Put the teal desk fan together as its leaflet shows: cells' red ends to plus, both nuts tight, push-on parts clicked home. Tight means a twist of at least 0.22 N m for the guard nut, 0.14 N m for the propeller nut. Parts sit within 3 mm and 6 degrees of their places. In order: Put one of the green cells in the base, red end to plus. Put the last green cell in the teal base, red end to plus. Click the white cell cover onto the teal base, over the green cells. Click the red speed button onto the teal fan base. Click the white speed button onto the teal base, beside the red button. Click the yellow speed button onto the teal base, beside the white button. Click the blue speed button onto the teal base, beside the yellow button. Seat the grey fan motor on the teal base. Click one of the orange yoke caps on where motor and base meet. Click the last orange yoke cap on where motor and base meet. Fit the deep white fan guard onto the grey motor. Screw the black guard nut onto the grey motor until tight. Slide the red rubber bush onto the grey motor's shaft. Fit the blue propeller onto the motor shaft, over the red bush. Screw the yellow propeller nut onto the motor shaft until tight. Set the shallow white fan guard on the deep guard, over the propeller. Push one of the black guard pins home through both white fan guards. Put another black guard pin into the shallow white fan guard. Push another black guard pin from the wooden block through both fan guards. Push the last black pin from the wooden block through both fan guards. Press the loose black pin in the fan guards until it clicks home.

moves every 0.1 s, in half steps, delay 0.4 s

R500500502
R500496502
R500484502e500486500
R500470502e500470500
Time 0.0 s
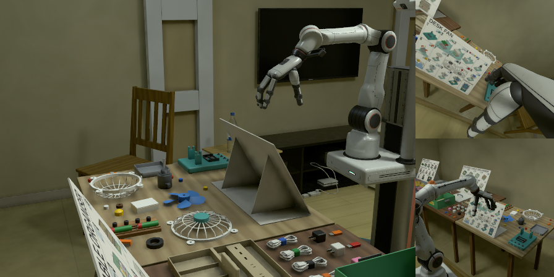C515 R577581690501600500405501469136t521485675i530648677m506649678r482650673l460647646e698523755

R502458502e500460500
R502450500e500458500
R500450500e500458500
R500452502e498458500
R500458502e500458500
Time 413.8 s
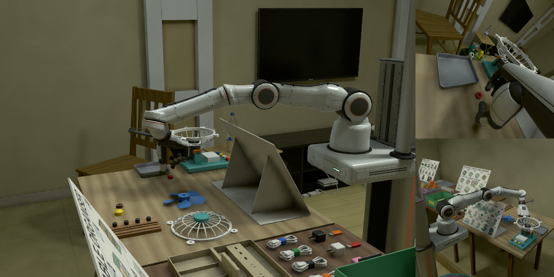C515 R461651677502600505538494593020t524538655i524596656m509562606r486557594l470555585e553565654

R502510500
hold
Rt500499500
hold
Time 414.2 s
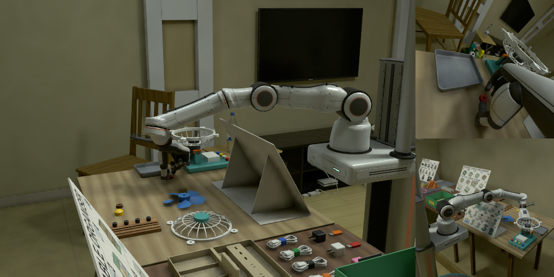C515 R462658681502600505538495592020t524538655i524596656m509562606r486557594l470555585e552568655

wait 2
R504498500t500502501i500497500
Rt500504501i500495500
hold
Rt500503500i500495500
Ri500495500
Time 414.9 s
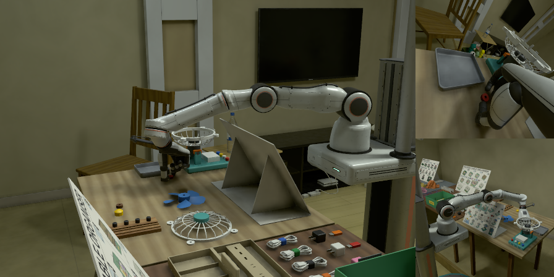C515 R462659681502600505538495593020t524538654i524596656m509562606r486557594l470555585e552569655

Rt500502500i500495500
Rt500502500i500495500
Rt500503500i500495500
Rt501503500i501495500
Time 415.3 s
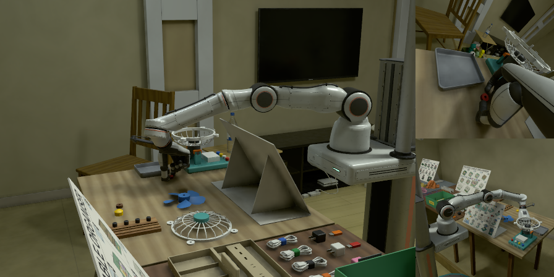C515 R462659681502600505538495593014t524541655i524592657m509562605r486557594l470555585e552568655

Rt500499500i500499499
Rt501501499i501498498m500500498r500500499l500500499
Rt500503499i500497498m500499495r500500496l501500496
Rr500500496l501501496
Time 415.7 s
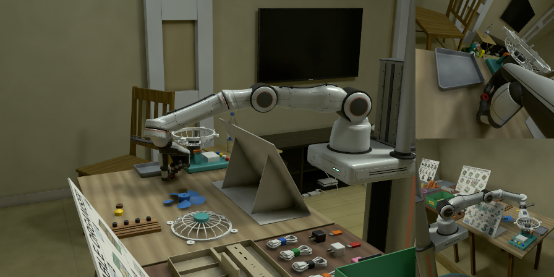C515 R462659681502600505538495593008t524544655i525585657m509562605r486557594l470555585e552568655

R502498500t500504499i500496499m500500495r500500496l501501496
Rm500500495r500500496l501501496
Rr500500496
Rm500500496r500501496l500501497
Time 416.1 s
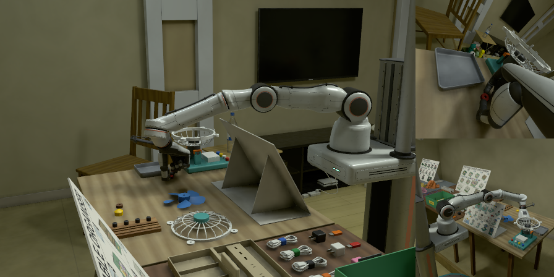C515 R462659681502600505538495593008t524544654i525585656m509561602r486557591l470555582e552568655

R502496500m500500496r500501496l500501497
R502490500
R502480500m500501497r499502498l500501498
R504464500
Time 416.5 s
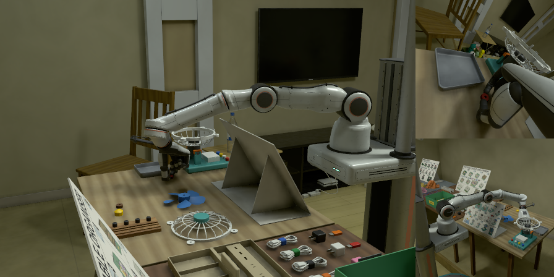C515 R462659681502600505538495593007t524545654i525584656m509561596r486557586l470557578e552569655

R504446500
R504424500m500501500r500501499
R504406500
R504390502
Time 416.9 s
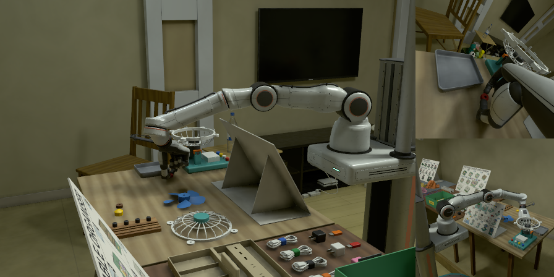C515 R462655681502600505538495593007t524545654i525584656m509562592r486559582l469558575e552566655

R506386504
R511390511498496500500
R518396523498494498500
R533412541500490498500
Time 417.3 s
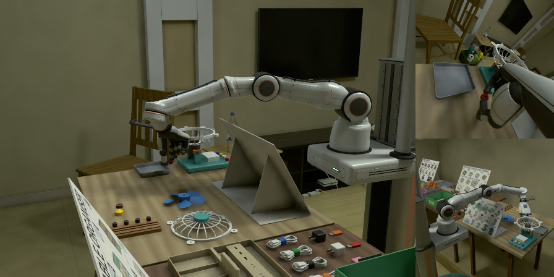C515 R461640681501600506538494593008t524545654i525584656m509563592r486560582l469558574e554558655

R542434553500484498500
R551454566500480500500
R555472574500478500500
R560486579500476500500
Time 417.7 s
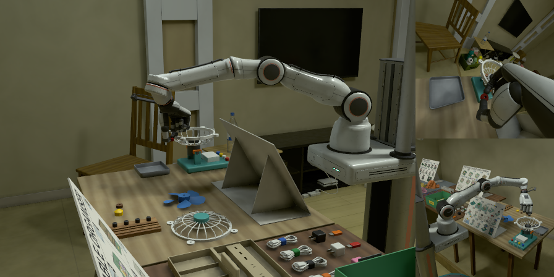C515 R464617684501600505534495594008t524545654i525584656m509563592r486560582l469558574e558544657

R560492579500476498500
R555498570502480498500
R542506555502484500500
R526514532502490500500
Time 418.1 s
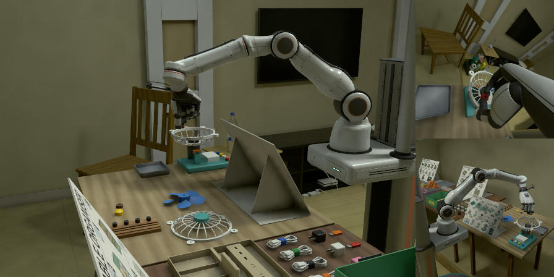C515 R474609699501600504519496598008t524545654i525584656m509563592r486560582l469558574e572521663

R513516513
R504512502
hold
hold
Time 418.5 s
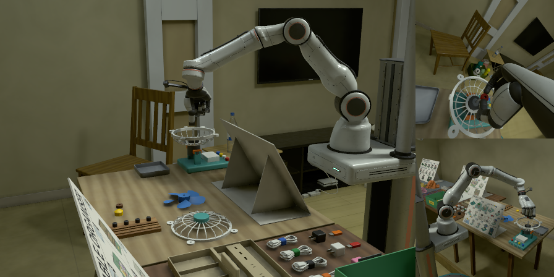C515 R484609713500600504504496600008t524545654i525584656m509563592r486560582l469558574e584509669

R502498500
hold
hold
hold
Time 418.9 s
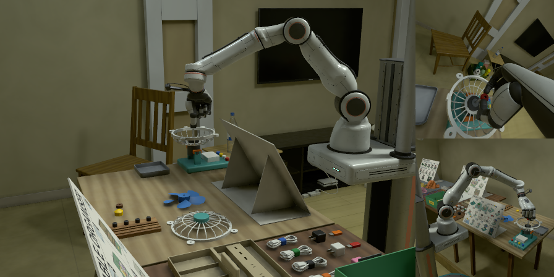C515 R485612714501600505503495600008t524545654i525584656m509563592r486560582l469558574e584508669

hold
R502500498
R500502500
R500502500
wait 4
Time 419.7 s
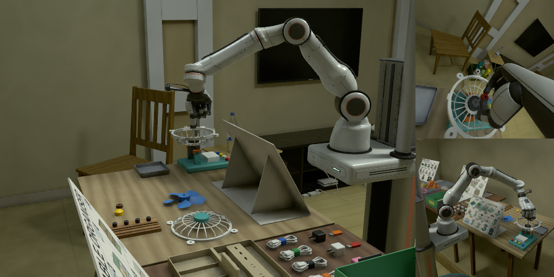C515 R485612714501600505503495600008t524545654i525584656m509563592r486560582l469558574e584509669

R502502500
R502506498500500502500
R502508498
R502504500
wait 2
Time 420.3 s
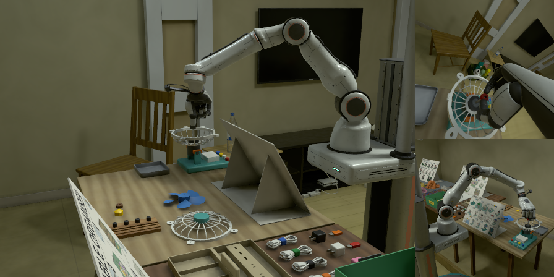C515 R485613714501600505503495600008t524545654i525584656m509563592r486560582l469558574e584509669

hold
hold
R502498500
hold
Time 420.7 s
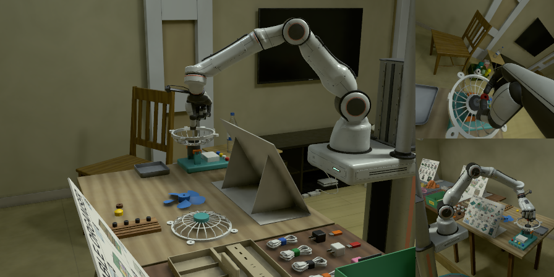C515 R485614714500600505503495600008t524545654i525584656m509563592r486560582l469558574e584509669

R502496502
R502498502
hold
R502500500t501504498
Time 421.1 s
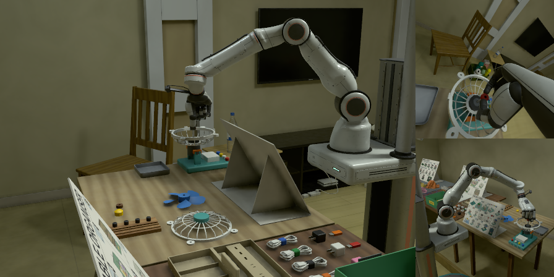C515 R485614714500600505503495600008t524545654i525584656m509563592r486560582l469558574e584509669

R502500498
hold
hold
R502498500
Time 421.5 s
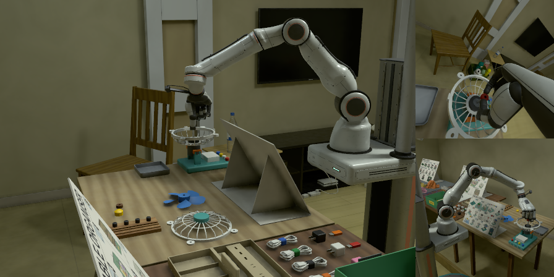C515 R485614714500600505503495600008t524545654i525584656m509563592r486560582l469558574e584509669

hold
hold
R502496500
R502494498
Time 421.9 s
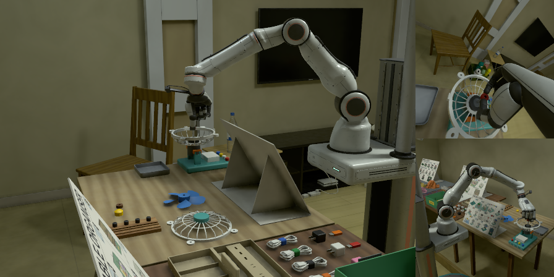C515 R485614714500600505503495600007t525545654i525584657m509563592r486560582l469558574e583509669

R504492498
R504492498
hold
hold
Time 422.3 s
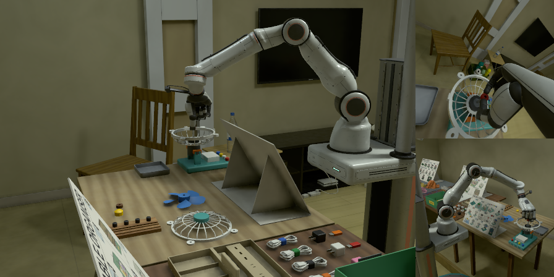C515 R485614714500600505503495600007t525545654i525584657m509563592r486560582l469558574e583509669

hold
R502498500
hold
hold
hold
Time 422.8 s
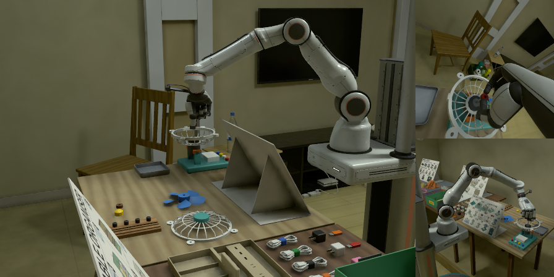C515 R485613714500600505503495600007t525545654i525584657m509563592r486560582l469558574e584509669

R502500500
R502502500
R502502500
R502502500
R502502500
R502502500
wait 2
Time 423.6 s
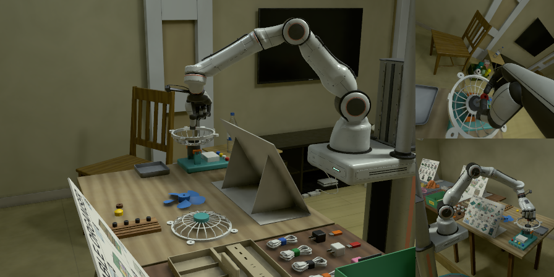C515 R485614714500600505503495600007t525545654i525584657m509563592r486560582l469558574e584509669

hold
hold
R504500500
R504502498
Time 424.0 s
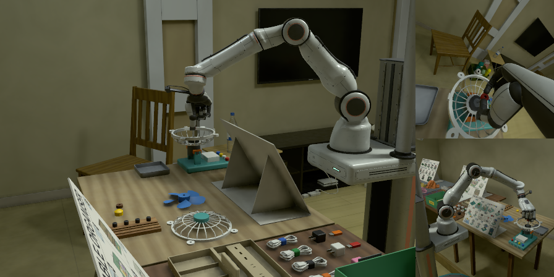C515 R485614714500600505503495600007t525545654i525584657m509563592r486560582l469558574e583509669

R504502498
R502502500
hold
Rt500503500
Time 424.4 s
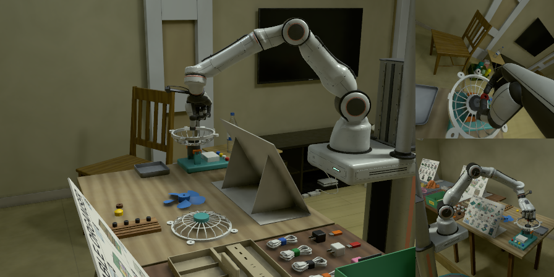C515 R485615714500600505503495600007t525545654i525584657m509563592r486560582l469558574e583509669

hold
hold
R502506498
R502514498
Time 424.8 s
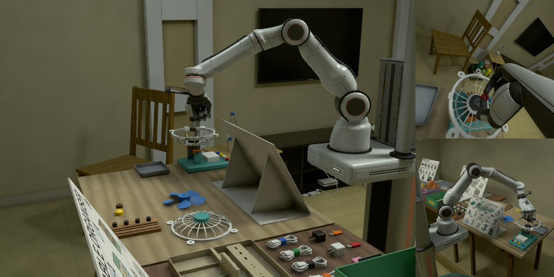C515 R485615714500600505503495600007t525545654i525584657m509563592r486560582l469558574e583509669

R502522500
R502524500
R502524500
R504522500
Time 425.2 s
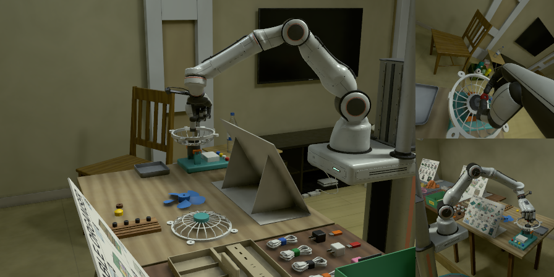C515 R485616714500600505503495600008t525545655i525584657m509563592r486560582l469558574e583509669

R504518500
R502514500
R500508500
R502504498
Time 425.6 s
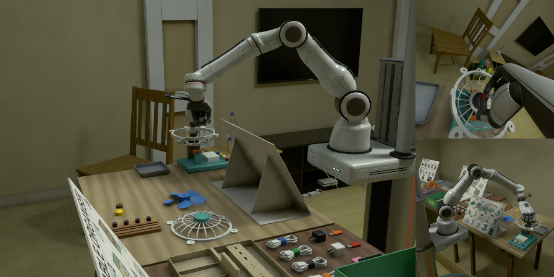C515 R485622714500600505503495600008t525545655i525584657m509563592r486560582l469558574e581511669

hold
hold
R502498500
hold
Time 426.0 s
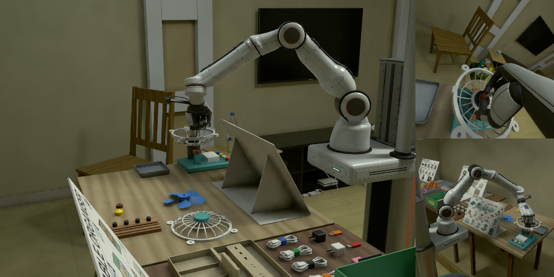C515 R485625714500600505503495600008t525545655i525584657m509563592r486560582l469558574e580512670

Rt499504498
hold
Rt500503499i501497499
Rt500501500i500499500
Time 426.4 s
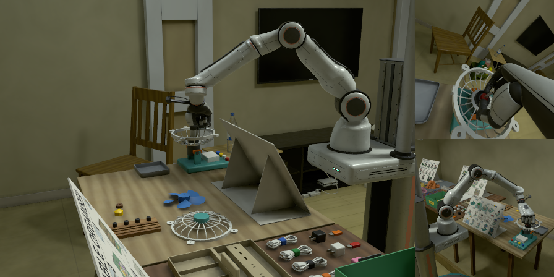C515 R485625714500600505503495600008t525545655i525584657m509563592r486560582l469558574e580512670

Rt501499500i500501500
Rt501498500
Rt501498500i500502499
Rt500497500i500502500
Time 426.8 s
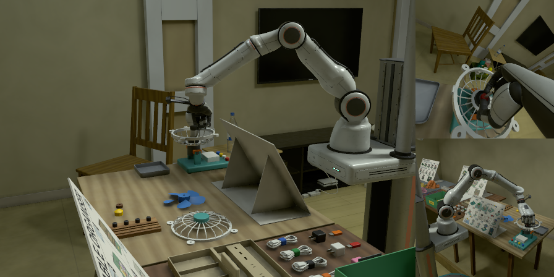C515 R485625714500600505503495600008t524545654i525585657m509563592r486560582l469558574e580512670

Rt500495500i499507500m500499502r500499502l500499502
Rt499494500i499509500m500499507r500500505l500500504
Rt499496500m500499510r500499505l500499505
Rm500500509r500500505l500500504
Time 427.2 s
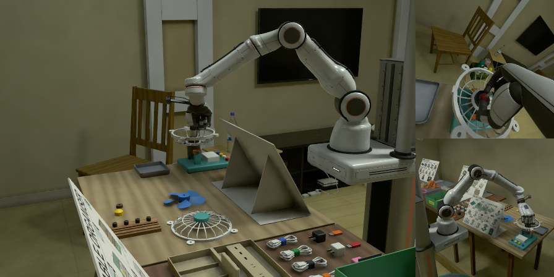C515 R485625714500600505503495600012t525542655i525587656m509563592r486560582l469558574e580512670

Rm500500506r500501504
Rr500500503l500500502
Rm500500502r500500503l500500502
R502488500t500501500
